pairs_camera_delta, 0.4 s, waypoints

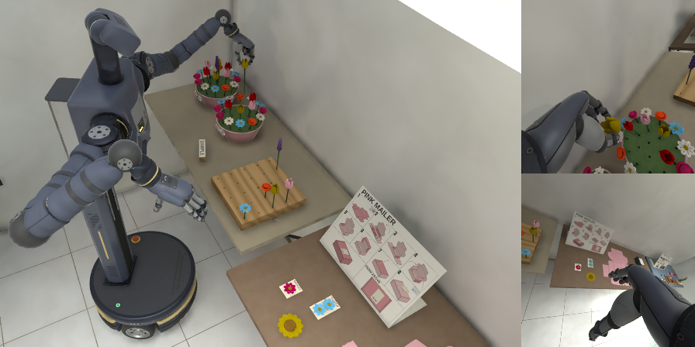R -210 94 1059, -7 71 70, 100 5 4, 96, tips 15 -12 123, 21 106 124, 4 106 125, -13 107 122, -28 104 102. L -71 -521 1909, -6 79 61, -99 0 -10, 16, tips 15 -24 124, 15 -66 125, 7 -45 62, -10 -43 56, -22 -41 51. Base. Camera 1321, 7 -71 -70

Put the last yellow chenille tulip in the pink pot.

R: position x=+0 y=+0 z=+0 rotation rx=-0.1 ry=+0.0 rz=+0.0 thumb thumb_x=+0 thumb_y=+0 thumb_z=+0 | L: position x=-20 y=+24 z=+83 rotation rx=-0.7 ry=-0.5 rz=-0.2 grip=-16 thumb thumb_x=+1 thumb_y=-11 thumb_z=-2 index index_x=+2 index_y=+11 index_z=-3 middle middle_x=+0 middle_y=+0 middle_z=+0 ring ring_x=+0 ring_y=+0 ring_z=+0 little little_x=+0 little_y=+0 little_z=+0 | base forward=+0 left=+0 turn_left=+0.0
